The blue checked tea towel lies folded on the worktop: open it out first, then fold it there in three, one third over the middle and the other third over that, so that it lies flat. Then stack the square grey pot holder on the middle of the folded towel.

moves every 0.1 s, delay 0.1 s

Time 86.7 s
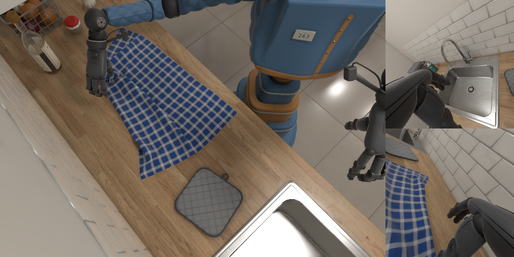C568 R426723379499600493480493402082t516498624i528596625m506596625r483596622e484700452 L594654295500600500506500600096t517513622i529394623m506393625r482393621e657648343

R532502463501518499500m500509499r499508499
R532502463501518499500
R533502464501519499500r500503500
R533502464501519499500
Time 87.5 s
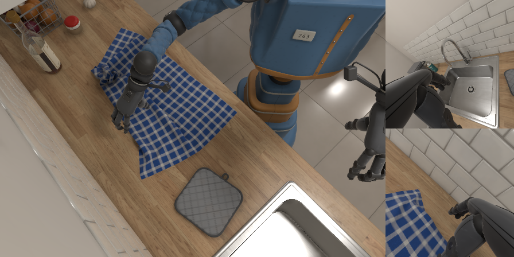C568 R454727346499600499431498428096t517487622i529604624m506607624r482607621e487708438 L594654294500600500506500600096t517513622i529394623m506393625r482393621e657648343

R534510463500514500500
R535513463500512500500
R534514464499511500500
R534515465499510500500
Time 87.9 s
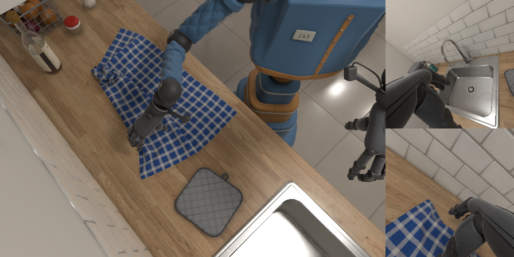C568 R468732330498600500417498444096t517487622i529604624m506607624r482607621e491712420 L594654294500600500506500600096t517513622i529394623m506393625r482393621e657648343

R531516468500509500500
R521520479500506500500
R511523491
R504520498
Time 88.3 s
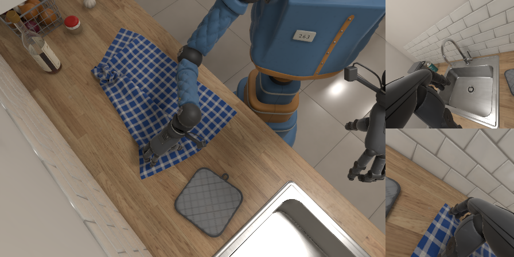C568 R479741318498600500411498454096t517487622i529604624m506607624r482607621e500716406 L594654294500600500506500600096t517513622i529394623m506393625r482393621e657648343

R501515501
R501507501
R501501501
hold
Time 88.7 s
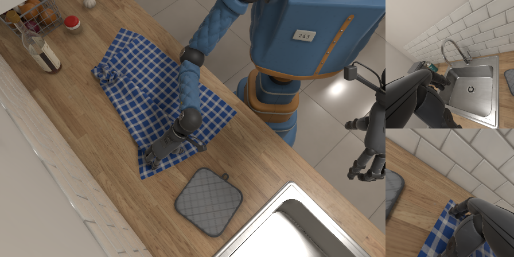C568 R479746317498600499411498454096t517487622i529604624m506608624r482607621e502718406 L594653295500600500506500600096t517513622i529394623m506393625r482393621e657648343

Rt500501500
R502500500
R507500493500496500500
R513500486500491500500m500499501
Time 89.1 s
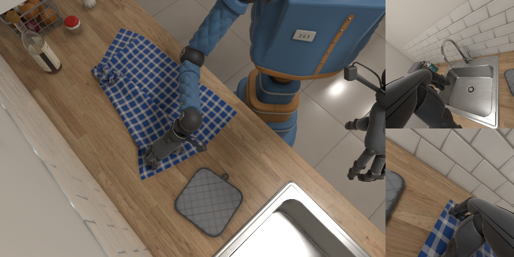C568 R479746317498600499412498453096t517487621i529604624m506608624r482607621e503718406 L594654295500600500506500600096t517513622i529394623m506393625r482393621e657648343

R517500481500488500500
R518499480500487499500m500498501
R517498481500487499500
R515494484500488500500
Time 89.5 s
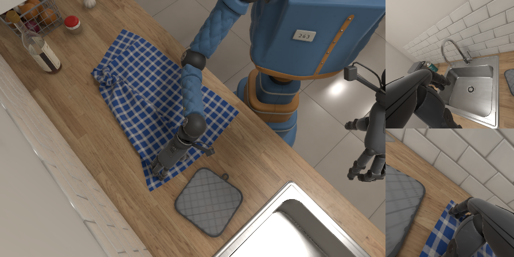C568 R486746308498600499421498439096t517487622i529604624m506608625r482607621e504717402 L594654294500600500506500600096t517513622i529394623m506393625r482393621e657648343

R509478492500493500500
R501461501t500505502i500498501m500497500r500497500
R489461518499499500500i500497501m500496500r500495500
R480471533t500507501i500496500m500494499r501493500
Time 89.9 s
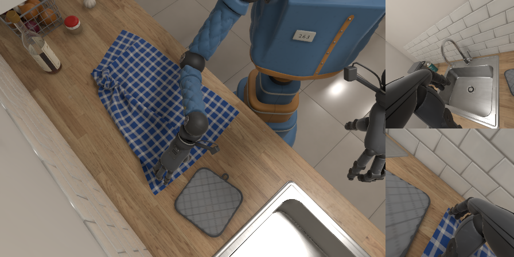C568 R488736306498600499427498432096t517489623i529603625m506605625r482605621e503714398 L594654294500600500506500600096t517513622i529394623m506393625r482393621e657648343

R474480542499498500500t500507501i500495500m500491500r501491500e475494535
R472485544t500508500i499494500m500494500r501494500e476493540
R472488544500498501500t500510500i499491500m500492500r501492500
R473489544t500511500i499489500m500493500r501489500
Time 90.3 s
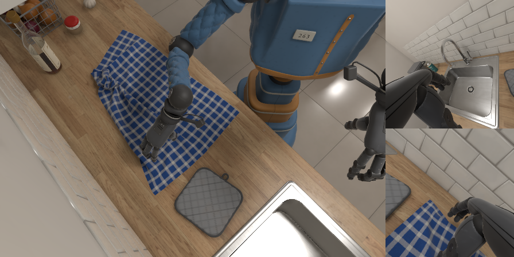C568 R476728324498600497428497430080t517499624i528595625m506596625r483596621e493712413 L594653295500600500506500600096t517513622i529394623m506393625r482393621e657648343

R472488545500499501500t500511500i499490500m500490500r501489500
R472488545499498501500t500506500i499490500m500488500r501489500
R473490545t500508500i499489500m500488500r501489500
R474492546499499501500t500502500i500499500m500499500r500496500
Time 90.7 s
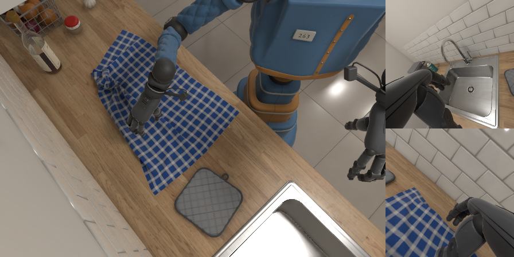C568 R463724343497600496431495428055t517511624i527582625m506583625r484581621e488709432 L594654295500600500506500600096t517513622i529394623m506393625r482393621e657648343

R475493547498501503500t501517498i500493499m500497499r500497500
R475495548497503505500t500501500i500497500m500495500r500498500
R476497549496504506500t499502500m500495500
R477498549495504506500t500504500i500496500m500499500
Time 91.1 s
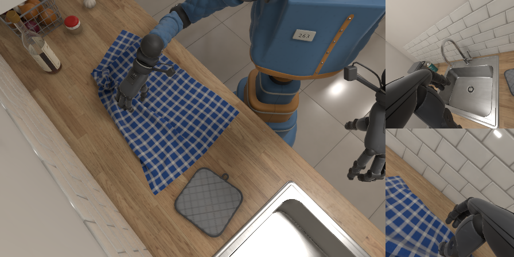C568 R451722363492599492429489430040t517519623i526575625m506577625r485576621e492711449 L594654295500600500506500600096t517513622i529394623m506393625r482393621e657648343

R478498549495504506500t501520496i499489498m500497499
R478499548495504505500t500499500i500501500m500499500
R477499548496503505500
R477499549496503506500
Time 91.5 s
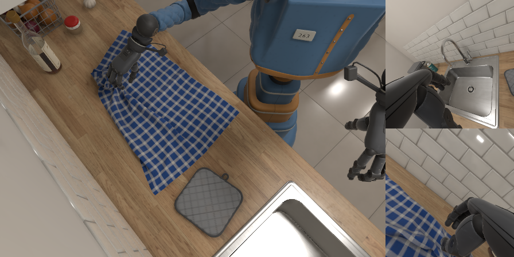C568 R441722384483597485427477435031t517526623i526571624m506575624r485576621e504714464 L594654295500600500506500600096t517513622i529394623m506393625r482393621e657648343

R479499547495504506500i500502500
R481499542495504505500
R486499532497502504500
R491499521499501502500
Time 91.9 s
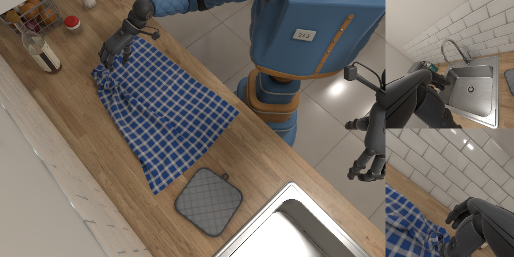C568 R431721403475595479426467441040t517519624i526575625m506575625r485576621e513713474 L594653295500600500506500600096t517513622i529394623m506393625r482393621e657648343

R496499510499501501500
hold
hold
hold
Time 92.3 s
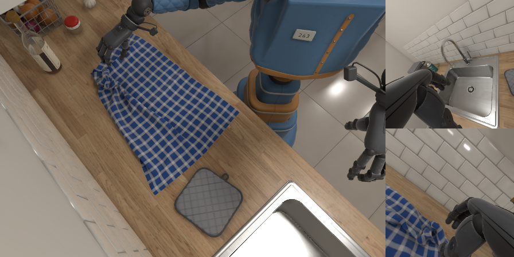C568 R429722406473594478426466442040t517519624i526575625m506575625r485576621e515713477 L594654294500600500506500600096t517513622i529394623m506393625r482393621e657648343

R498504503498504504500
R496510504496508508500
R495514504494510510500
R494514504493511511500
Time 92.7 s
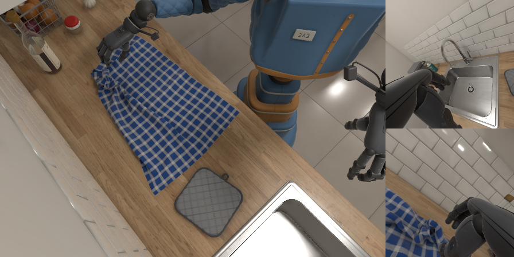C568 R428725407465591477425458449040t517519624i526575625m506575625r485576621e520716474 L594654295500600500506500600096t517513622i529394623m506393625r482393621e657648343

R493515505493512512500
R493515504494512511500
R494514502495509508500
R494512500497505505500
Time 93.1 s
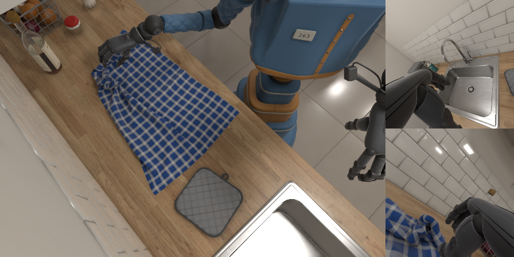C568 R424732409447581476426442467040t517519624i526575625m506575625r485576621e532727463 L594654294500600500506500600096t517513622i529394623m506393625r482393621e657648343

R494510500499502503500
R493510499
R493510498
R493510497
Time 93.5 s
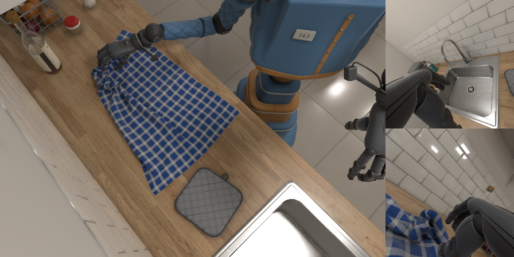C568 R420737408443579477427438470040t517519624i526575625m506575625r485576621e534729458 L594653295500600500506500600096t517513622i529394623m506393625r482393621e657648343

R493509497
R494508498
R497504500
hold
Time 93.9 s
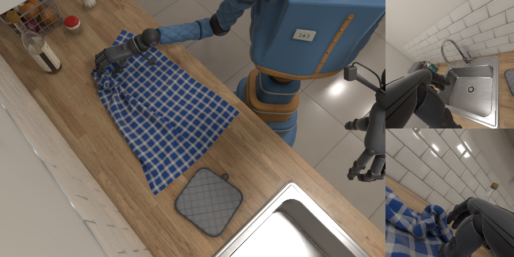C568 R417741406443579477427439470040t517519624i526575625m506575625r485576621e532729456 L594654294500600500506500600096t517513622i529394623m506393625r482393621e657648343

R501498501
Rt500503500i500497500m500497500r500497500
Rt500506499i500496499m500498499r501494500
Rt501517497i499491498m500495499r501494500
Rt502525493i499486497m500493498r500495500
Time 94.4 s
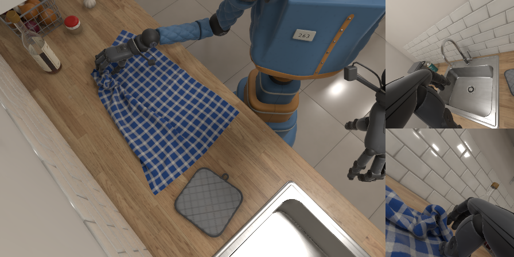C568 R417741406443579477427439470033t517523623i526572624m506573624r485571621e531729456 L594654294500600500506500600096t517513622i529394623m506393625r482393621e657648343

Rt502519495i499489498m500494499r500497499
Rt502518493i499489497m500492498r500496500
Rt501510497i499492498m500493499r500495500
Rt500507498r500495500
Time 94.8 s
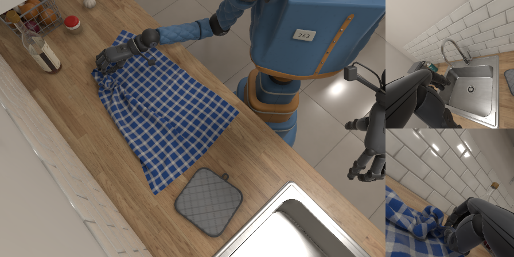C568 R417741406443579477427439470000t519545617i525560622m506564622r486566621e531729456 L594654294500600500506500600096t517513622i529394623m506393625r482393621e657648343

Rt501509497i499491498m500496500r500495500
Rt501510496i499489497m500496500r500496500
Rt502513494i499487496m500495499r500496500
Rt502517492i499484495m500494499r500496500
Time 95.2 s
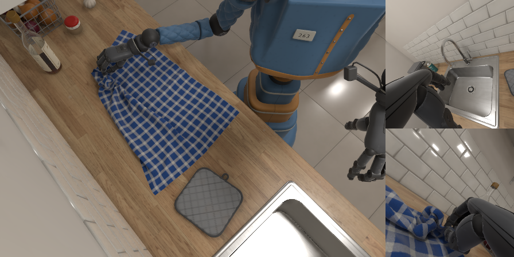C568 R417741406443579477427439470000t518546618i525560623m506559622r486560621e531729456 L594654294500600500506500600096t517513622i529394623m506393625r482393621e657648343

Rt503520489i499482493m500494498
Rt504524487i498480491m500493497r500497500
Rt504525486i498479491m500492497
Rr500498500
Rt504525486i498478491m500491497
Rt504526485i498477490r500498500
Rm500490496
Ri498476489r500498500
Rt505527484
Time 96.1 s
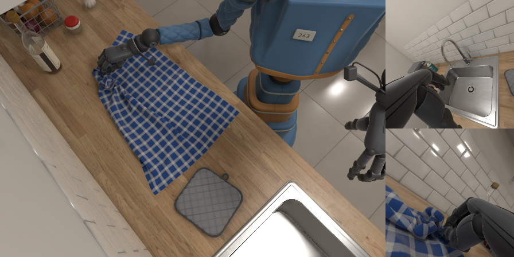C568 R417741406443579477427439470000t518547619i525559624m506556623r487553621e531729456 L594654295500600500506500600096t517513622i529394623m506393625r482393621e657648343

R501497501
R501491501
R500483501
R498479501
R494478502500499501500m500490496
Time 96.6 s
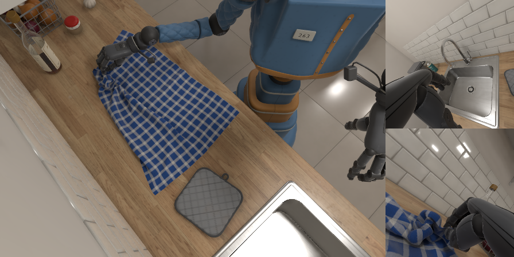C568 R417737406443579477427439470000t518547619i525559625m506556623r487553621e531729457 L594654295500600500506500600096t517513622i529394623m506393625r482393621e657648343

R488478502499497502500
R483479502498496503500r500499500
R480480503498496503500m500490495
R479481503499495503500
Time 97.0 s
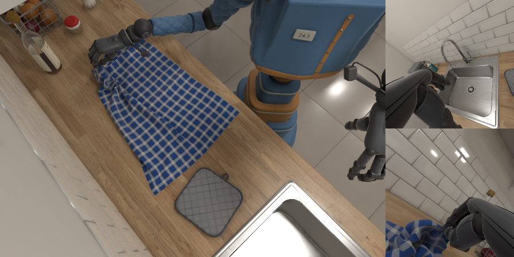C568 R410729407442577473430436468000t518547620i525559625m506556624r487552621e523726461 L594654295500600500506500600096t517513622i529394623m506393625r482393621e657648343

R479482502499495503500
R479484501498496503500
R479486501497496504500i498476489
R479488500497495504500
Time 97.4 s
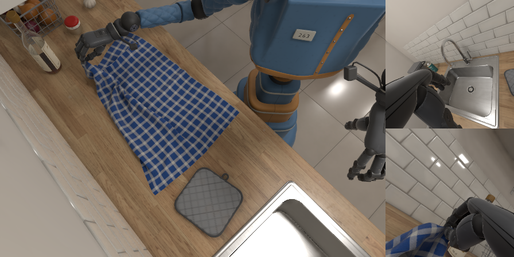C568 R400722407441574467435432465000t518547620i525559624m506556624r487552621e512717467 L594654295500600500506500600096t517513622i529394623m506393625r482393621e657648343

R479490500498495504500t505528483
R479491500498496504500
R481492500498496504500
R485493499498497503500
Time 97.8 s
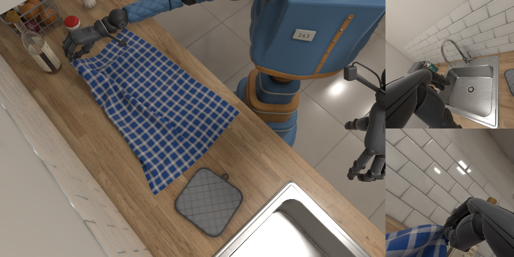C568 R390718406439569461442428462000t518547620i525559625m506556624r487552621e501705474 L594654295500600500506500600096t517513622i529394623m506393625r482393621e657648343

R492495500
R498497501499500501500i498475489
hold
Rm500490495
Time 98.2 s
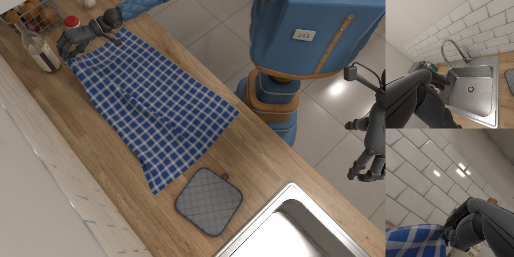C568 R387717406439567458445426463000t517547620i525558625m506556623r487552621e494696476 L594654294500600500506500600096t517513622i529394623m506393625r482393621e657648343

Rm500489495r500499500
Rt505529483
Ri498475488
hold
R500501499
R495508495501500498500
R491514491502500497500
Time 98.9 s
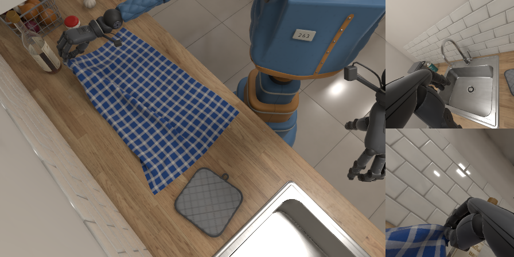C568 R386718405439567458444426463000t517547620i525558625m506556624r487551621e494696476 L594654295500600500506500600096t517513622i529394623m506393625r482393621e657648343

R489517488502500497500
R489519488502500497500
R489519488503500496500
R491518490503500496500
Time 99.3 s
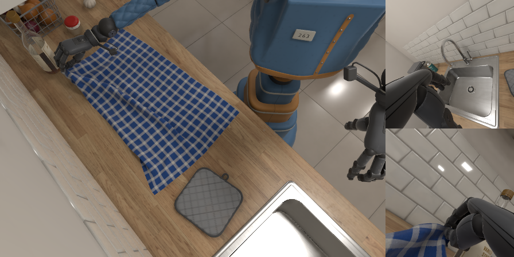C568 R381727400442572461441430460000t517547620i525558625m506556624r487551621e487693470 L594654294500600500506500600096t517513622i529394623m506393625r482393621e657648343

R493517492502500497500
R495516496502500497500
R497515498503500496500
R501514501503500496500
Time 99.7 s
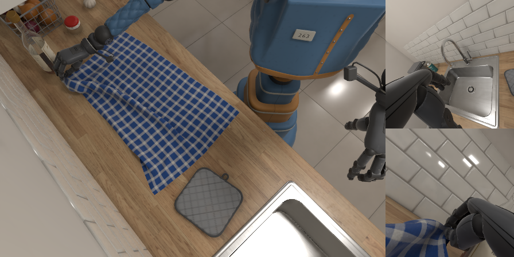C568 R378735397447576463437435457000t517547620i525558625m506556624r487551621e481689463 L594654294500600500506500600096t517513622i529394623m506393625r482393621e657648343

R505512504502500497500
R509510507502500498500
R512508510501500498500
R513506511501500498500t505529482
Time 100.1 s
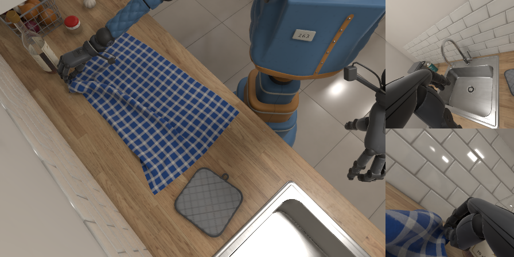C568 R380741398450580466434439455000t517547620i525558625m506556624r487551621e480688462 L594654294500600500506500600096t517513622i529394623m506393625r482393621e657648343

R513505511
R511504509
hold
hold
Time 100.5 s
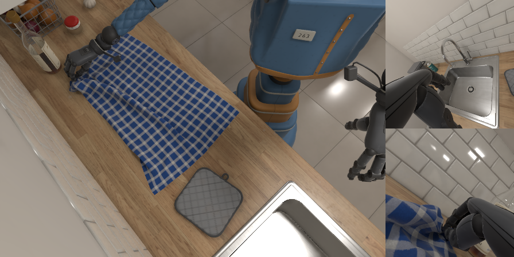C568 R385744402451581467433441455000t517547620i525558625m506556624r487551621e484691466 L594654295500600500506500600096t517513622i529394623m506393625r482393621e657648343

hold
hold
R502493506500501499500
R503489512500502499500
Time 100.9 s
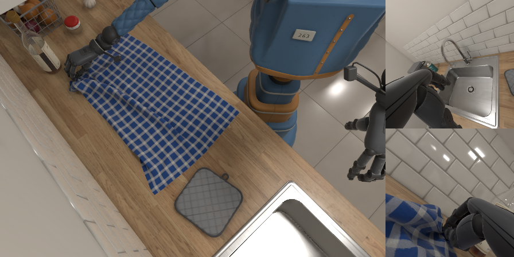C568 R385744402451581467433441454000t517547620i525558625m506556624r487551621e485691467 L594654294500600500506500600096t517513622i529394623m506393625r482393621e657648343

R503487514500503500500
R503487513500503501500
R503486513499503502500
R503485514499503503500
